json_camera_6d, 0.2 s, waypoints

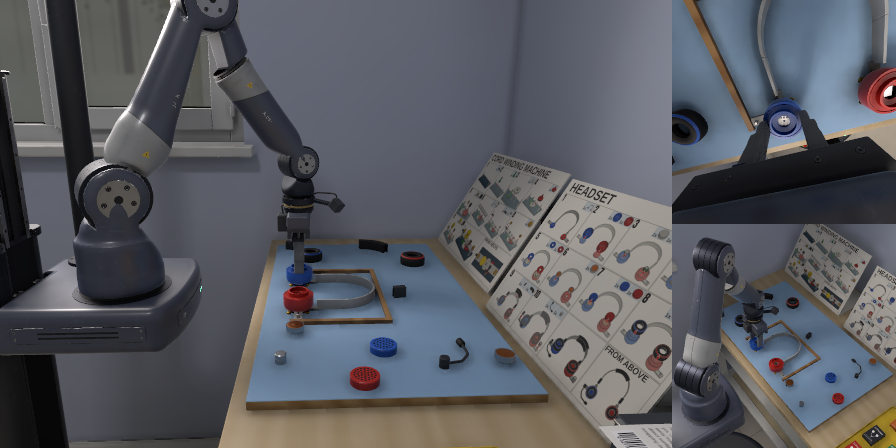R -80 87 1056, -1 97 25, 6 25 -97, 44. Base. Camera 409, 1 -97 -25
{"arm": {"position": [-0.080, 0.087, 1.056], "rotation": [0.998, -0.004, 0.056, 0.056, 0.254, -0.966], "gripper": 0.044}, "base": [0.000, 0.000, 0.000]}

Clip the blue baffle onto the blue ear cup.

{"arm": {"position": [-0.080, 0.087, 1.056], "rotation": [0.998, -0.002, 0.055, 0.054, 0.255, -0.965], "gripper": 0.052}, "base": [0.000, 0.000, 0.001]}
